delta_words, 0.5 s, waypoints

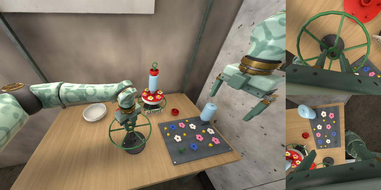R 292 224 238, 1 100 1, 32 0 -95, 110. L -64 417 284, 0 100 0, 75 0 66, 37. Base. Head 0 38. Camera 542, 0 61 79, 100 0 0

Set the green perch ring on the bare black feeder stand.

R right 0 L right 15 down 15 near 18 tipaway 0 close 37 B500500500 E499500
